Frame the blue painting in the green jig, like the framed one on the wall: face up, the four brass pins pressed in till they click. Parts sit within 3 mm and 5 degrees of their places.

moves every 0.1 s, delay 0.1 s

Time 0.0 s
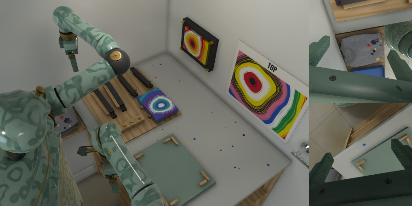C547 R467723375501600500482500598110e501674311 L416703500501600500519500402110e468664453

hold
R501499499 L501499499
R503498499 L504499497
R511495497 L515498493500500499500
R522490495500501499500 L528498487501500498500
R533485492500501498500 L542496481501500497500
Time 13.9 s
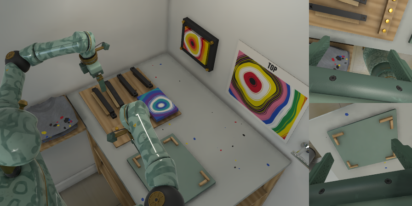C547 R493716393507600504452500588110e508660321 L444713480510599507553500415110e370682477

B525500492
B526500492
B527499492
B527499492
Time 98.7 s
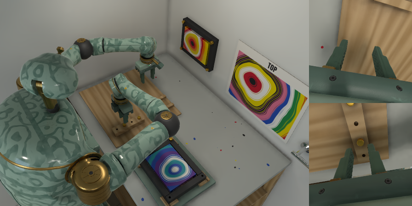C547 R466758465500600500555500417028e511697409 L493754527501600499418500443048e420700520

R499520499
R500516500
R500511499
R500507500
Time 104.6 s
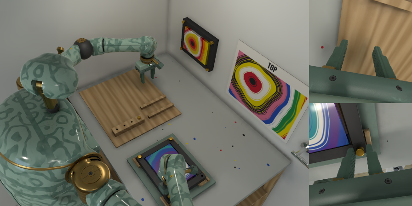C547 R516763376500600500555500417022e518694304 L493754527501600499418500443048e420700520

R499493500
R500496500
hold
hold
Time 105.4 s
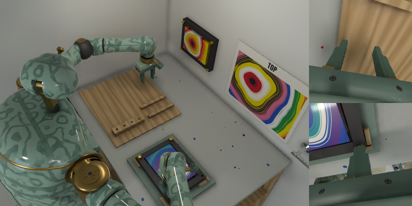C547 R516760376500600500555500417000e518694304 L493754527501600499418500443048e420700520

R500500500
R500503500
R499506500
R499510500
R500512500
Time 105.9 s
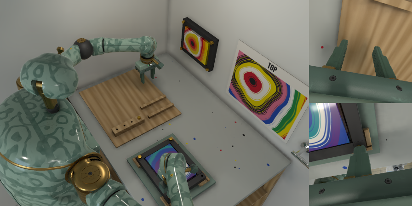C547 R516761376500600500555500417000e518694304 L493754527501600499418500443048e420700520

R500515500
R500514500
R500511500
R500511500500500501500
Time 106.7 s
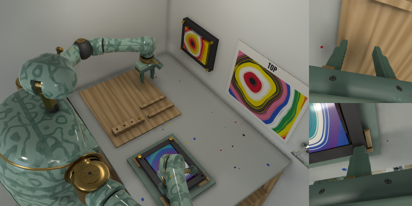C547 R516763376501600500555500417000e519695305 L492754527501600499418500443048e420700520

R499482504
R496477510
R491485523e517491525
R488495536500500500528
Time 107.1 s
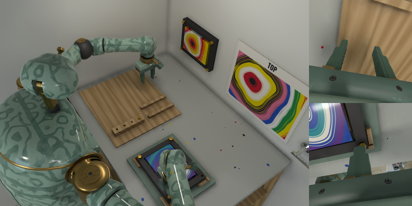C547 R515757379500600500555500417000e522693309 L492754527501600499418500443048e420700520

R484499549
R480500558
R478500563
R478499563
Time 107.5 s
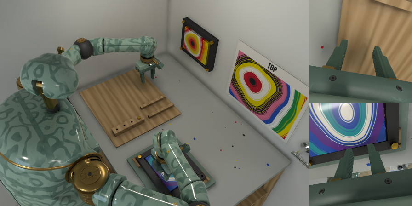C547 R507756404500600499555499417028e533693337 L493754527501600499418500443048e420700520

R478499564e505501575
R478500564
R478500564
R478499563
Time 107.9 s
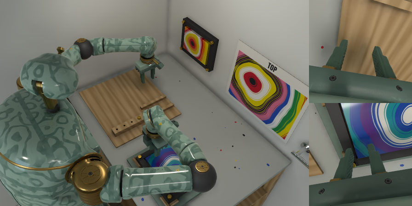C547 R499756428500600499555499417028e533693369 L493754527501600499418500443048e420700520

R478499564
R479499564
R479500563
R480500559
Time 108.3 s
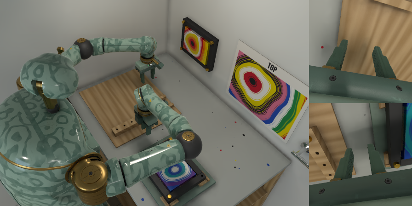C547 R490756455500600499555499417028e523694395 L493754527501600499418500443048e420700520

R483499550
R488499539
R493500524
R497500512
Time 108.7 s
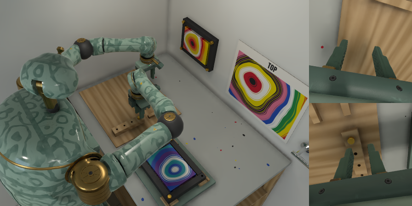C547 R483756474500600499555500417028e511694409 L493754527501600499418500443048e420700520

hold
R501499501
hold
hold
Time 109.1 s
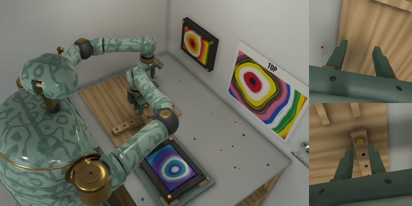C547 R483756476500600500555500417028e510694409 L493754527501600499418500443048e420700520

hold
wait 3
R501500500
hold
R500500499
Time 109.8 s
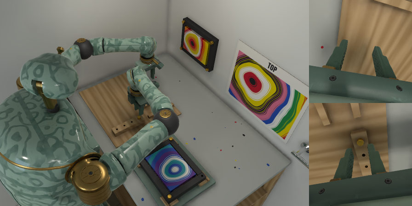C547 R484756476500600500555500417028e510694409 L493754527501600499418500443048e420700520

hold
R499503499
R499508500
R499516500
R499522500
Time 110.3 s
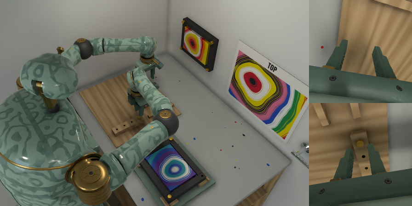C547 R483760476500600500555500417028e510697409 L493754527501600499418500443048e420700520

R499521500
R499515500
R500508499
R500503499
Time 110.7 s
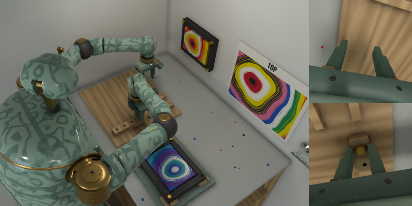C547 R483767476500600500555500417028e509701410 L493754527501600499418500443048e420700520

hold
hold
R499499500500500500472
hold
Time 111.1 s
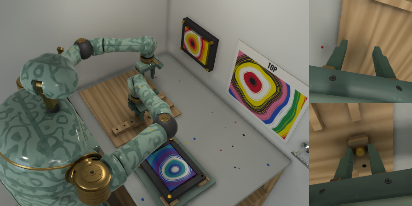C547 R483767476500600500555500417015e509701410 L493754527501600499418500443048e420700520

hold
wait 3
R500493499
R500485499
R501473499
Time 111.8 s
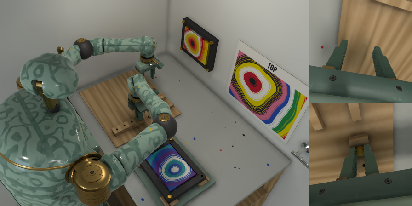C547 R483765476500600500555500417015e510699409 L493754527501600499418500443048e420700520

R503465497
R509472490
R516485480
R528495467
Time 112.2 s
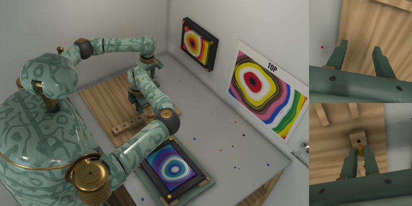C547 R486754474500600500555500417014e515692405 L493754527501600499418500443048e420700520

R537499457
R543501451
R545501448
R545501447e525501443
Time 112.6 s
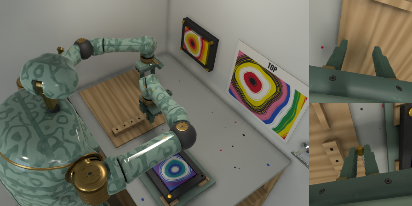C547 R502753456500600501555501417014e528691384 L493754527501600499418500443048e420700520

R546501447
R546502447
R546501447
R546501447
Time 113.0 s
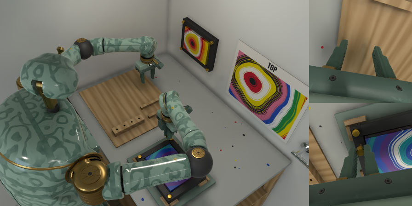C547 R521754433500600501555501417014e535691359 L493754527501600499418500443048e420700520

R545501447
R545501448
R543501450
R537501458
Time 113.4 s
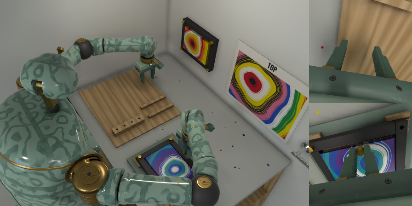C547 R542754409500600501555501417014e533690337 L493754527501600499418500443048e420700520

R528501467
R518500480
R509499490
R503499496
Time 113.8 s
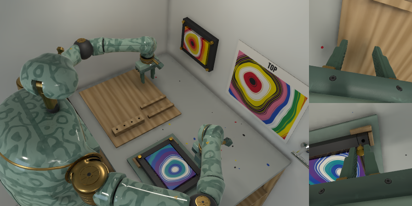C547 R550754399500600500555500417014e531690329 L493754527501600499418500443048e420700520

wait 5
R499500500
hold
R499499500
hold
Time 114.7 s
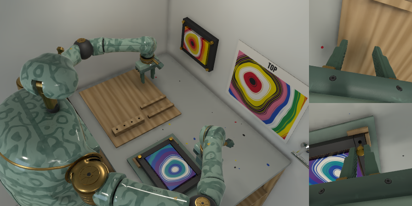C547 R551754399500600500555500417014e531690329 L493754527501600499418500443048e420700520

hold
R499503500
R499507500
R499510500
R499512500
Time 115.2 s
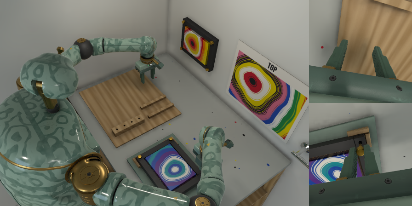C547 R550757399500600500555500417014e531691330 L493754527501600499418500443048e420700520

R499513500
R499513500
R499511500
R499508500
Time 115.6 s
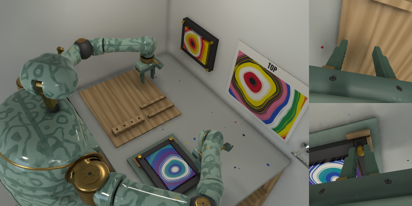C547 R550762399500600500555500417014e532693330 L493754527501600499418500443048e420700520

R499505500
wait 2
R500501499
R500500499500500501510
R499499500500500500508
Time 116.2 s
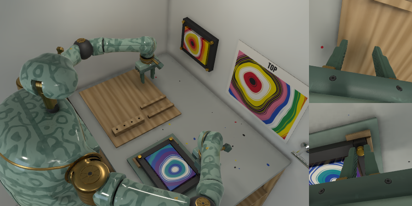C547 R550763399500600500555500417017e532694330 L493754527501600499418500443048e420700520

R499498500
R499496500
R500494500
R500493500
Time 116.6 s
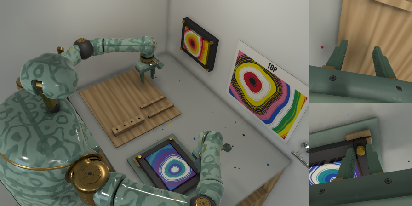C547 R550762399500600500555500417022e532693330 L493754527501600499418500443048e420700520

R500493499
hold
hold
hold
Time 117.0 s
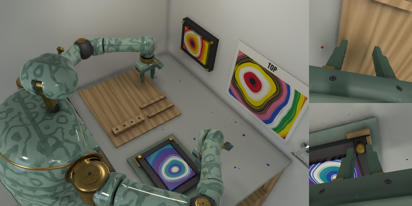C547 R550760399500600500555500417022e532692330 L493754527501600499418500443048e420700520

R499500500500500500478
hold
hold
R500499500
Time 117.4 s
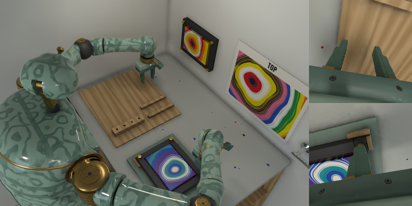C547 R550760399500600500555500417000e532692330 L493754527501600499418500443048e420700520

R500501500
R500504500
R499508500
R499511499
R499513499
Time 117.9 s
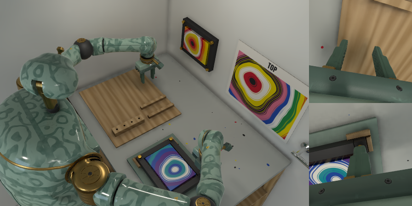C547 R550761399501600500555500417000e532693330 L493754527501600499418500443048e420700520

R499514499
R499511499
hold
hold
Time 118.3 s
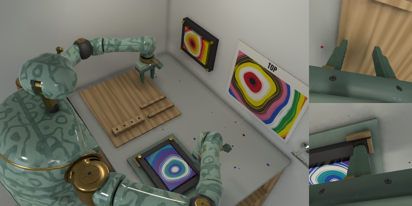C547 R550763399501600501555500417000e532694330 L492754527501600499418500443048e420700520

R499505499
R499497499499500501540
R499482499500500501540
R498467501500500500540
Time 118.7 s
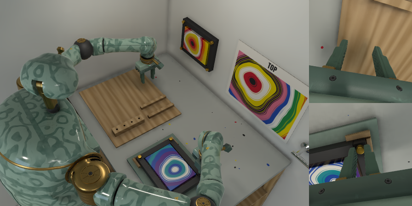C547 R550758399500600500555500417054e532693330 L493754527501600499418500443048e420700520

R496465506500500500540
R494470513500500500540
R491468522500500500530e503481517
R487462529
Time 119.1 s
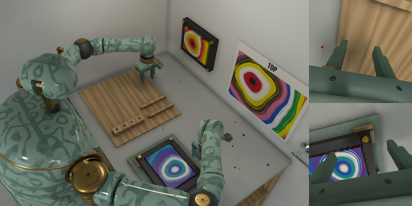C547 R548746404500600500555500417110e532686333 L493754527501600499418500443048e420700520

R485458532
R484458532
R486460531
R487464528
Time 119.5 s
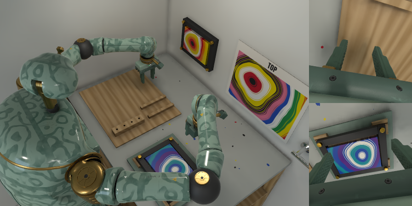C547 R542729418500600500555500417110e533677346 L493754527501600499418500443048e420700520

R491474520
R494486511
R498494504
hold
